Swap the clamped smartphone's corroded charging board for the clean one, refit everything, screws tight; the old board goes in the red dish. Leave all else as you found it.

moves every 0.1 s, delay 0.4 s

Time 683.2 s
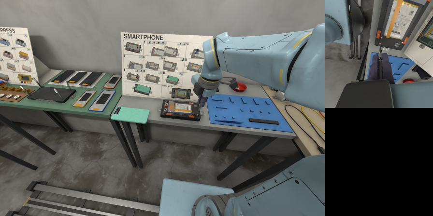C545 R539585337499600500478499598007e550518258 E508546

R499505501500549500500
R499505501500550500500
R499505502500550500500
R499505502500550500500
R500505503499549500500
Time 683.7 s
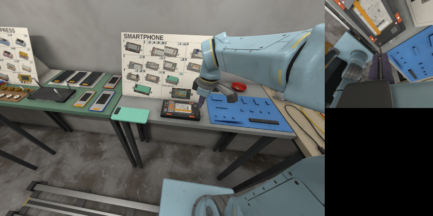C545 R538585337500600501565499576007e550518258 E508546

R501505502500549501500
R501505502500550500500
R501505502500550500500
R501505502500549500500
R501505501500550500500
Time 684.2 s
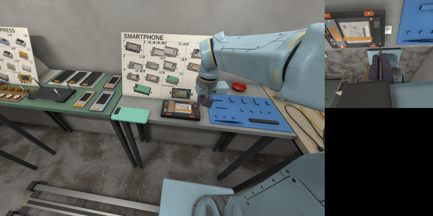C545 R538585338500600501599500485007e550518259 E508546

R502505501500549500500
R502505501500550500500
R502505500500550500500
R502505500500550500500
R502505500500550500500
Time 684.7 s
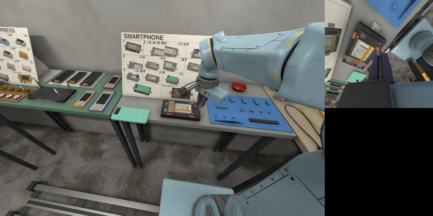C545 R538585339501600501555500417007e549518259 E508546

R502505500499549500500
R502505499500550500500
R502505499500550500500
R501502499500536500500
R501497499500516500500
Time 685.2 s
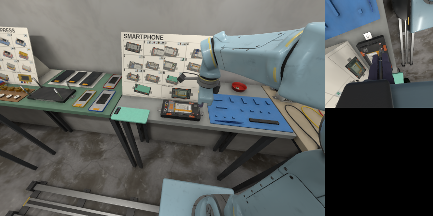C545 R539585339501600500467500406007e549518260 E508546

R501495499
hold
hold
hold
R499501501500480500500
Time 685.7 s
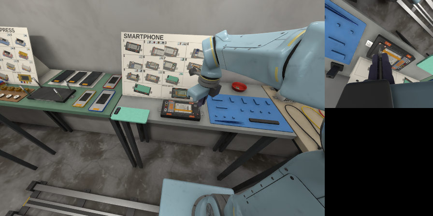C545 R540584338500600500419500442007e549518259 E508546

R499503502499459500500
R499503502499451500500
R498501501499451500500
R498500500500451500500
R498500500500451500500
R498500499500452500500
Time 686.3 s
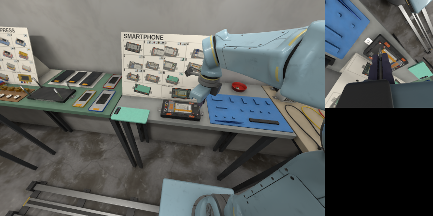C545 R540584338500600500440500420007e549518259 E508546

R498500500499452500500
R499500500499451500500
R499500500500452500500
R499500499500451500500
R499500498500450500500
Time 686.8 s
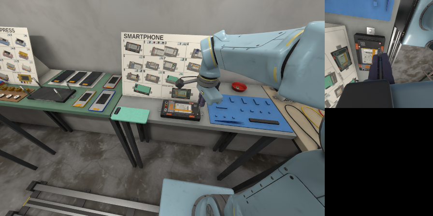C545 R539584339501600500528500404007e549518259 E508546

R499500498500452500500
R500499498500452500500
R500500499500451500500
R500500498500451500500
R501500498500451500500
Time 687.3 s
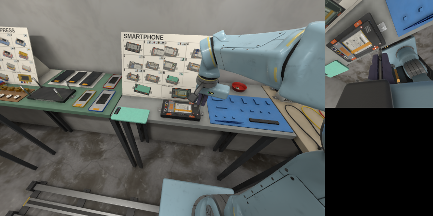C545 R538584338500600501597500474007e549518259 E508546

R501500499500451500500
R501500499500452500500
R501500499500451500500
R502500500499451500500
R502500500499451500500
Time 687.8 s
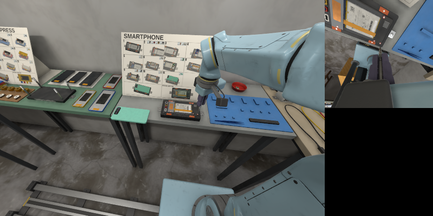C545 R538584337500600501578500562007e550518258 E508546

R501500499500451500500
R502499499500451501500
R502500501500452501500
R501502501500469500500
R500503500500494500500
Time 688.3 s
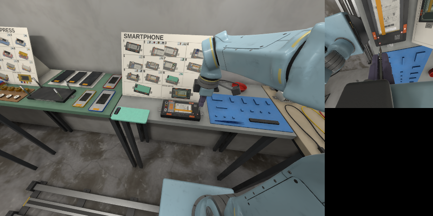C545 R539584337500600500497500600007e550518258 E508546

R500504500500510500500
R500505500500517500500
R499505500500527500500
R498505500500540499500
R498505500500547499500
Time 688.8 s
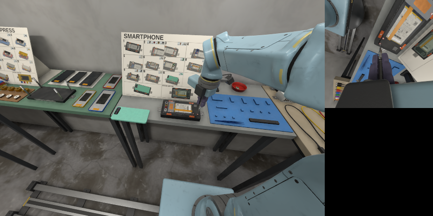C545 R540585337499600500447500585007e550518258 E508546

R499505500500549500500
R499505501500549500500
R499505501500550500500
R499505501500550500500
R499505501500550500500
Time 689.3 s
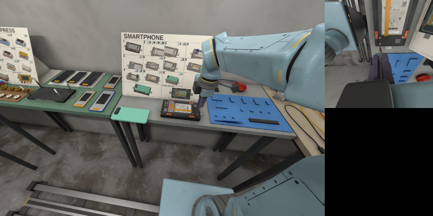C545 R539585337499600501513499599007e550518258 E508546

R499505502499550500500
R499505502499550500500
R500505502500549500500
R500505502500550500500
R500505502500550500500
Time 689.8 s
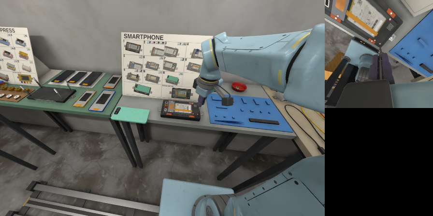C545 R538585337499600501582500557007e550518258 E508546

R501505502500549500500
R501505502500549500500
R501505501500550500500
R501505501500549500500
R502505501500549501500
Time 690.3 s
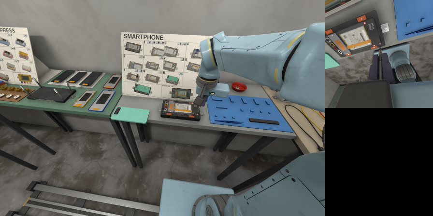C545 R538585338501600501591500460007e549518259 E508546

R502505500500549501500
R502505500500550500500
R502505500500550500500
R501505500500550500500
R501505499500550500500
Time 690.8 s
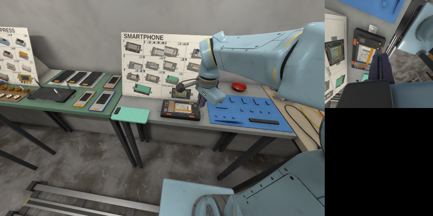C545 R539585339501600501523500403007e549518259 E508546

R501505499500549500500
R501502499500535500500
R500497499500515500500
R500495499
hold
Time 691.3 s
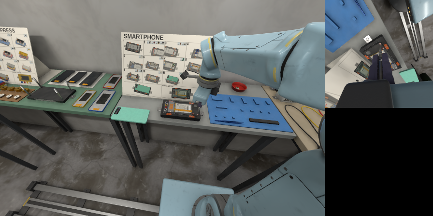C545 R540585338501600500436501423007e549518259 E508546

hold
R500502502499479500500
R499503502499457500500
R499502501500451500500
R499500500500450500500
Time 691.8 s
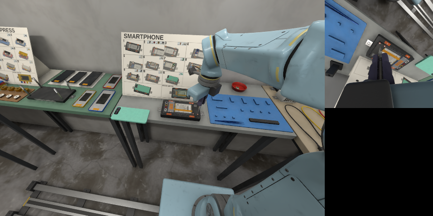C545 R540584338501600500420500439007e549518259 E508546

R498500501499450500500
R498500501499450500500
R498500500499450500500
R499500499500452500500
R499500499500453500500
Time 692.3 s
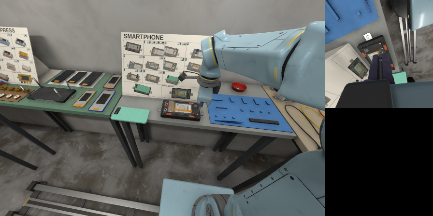C545 R539584339501600500479501402007e549518259 E508546

R499500499499452500500
R499501500499452500500
R499500499500453500500
R499500498500452500500
R499500498500452500500
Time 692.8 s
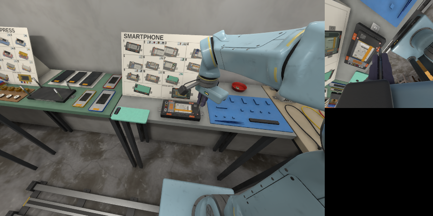C545 R538584338501600501566500425007e549518259 E508546

R500500498500452500500
R501500498500452500500
R501500499500452500500
R501500500499452500500
R501499499499452500500
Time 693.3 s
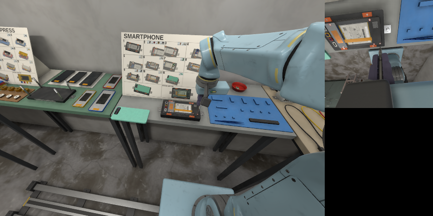C545 R538584338500600501599500515007e550518258 E508546

R501501499500466500500
R501503499501490501500
R500504500500508501500
R500504500500516500500
R499505500500525499500
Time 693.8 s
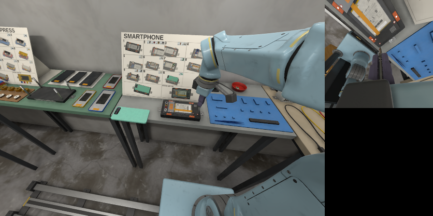C545 R538584337500600500550500587007e550518258 E508546

R500505501500537500500
R499505502499545500500
R499505502499547500500
R500505501500548500500
R500505502500548500500
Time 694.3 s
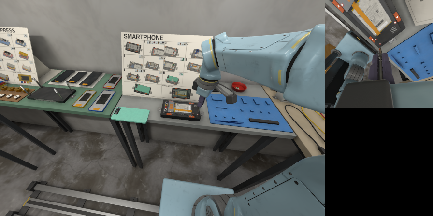C545 R538585337500600501565499576007e550518258 E508546

R500505501500550500500
R500505502500550500500
R500505502500550500500
R501505502499550500500
R501505501500549501500
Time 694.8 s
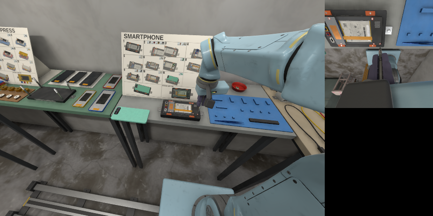C545 R538585338500600502600500499007e549518259 E508546

R502505501500550501500
R501505501500550500500
R501505501500550500500
R501505500501551500500
R502505500501550501500
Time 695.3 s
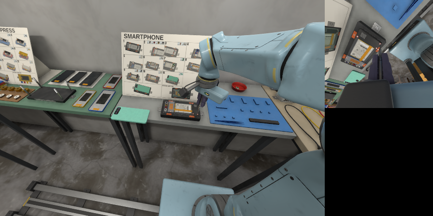C545 R539585339501600501550500414007e549518260 E508546

R502505500500550501500
R501505500500551500500
R500505499501550499500
R501505499501550500500
R501505499501550501500
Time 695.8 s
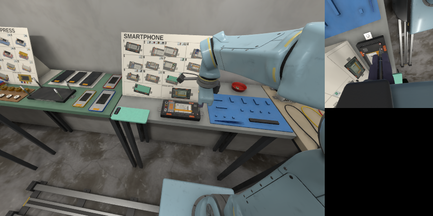C545 R539585339501600500470500405007e549518260 E508546

R500502500500538500500
R500497500500517499500
R500495500
R500496499
hold
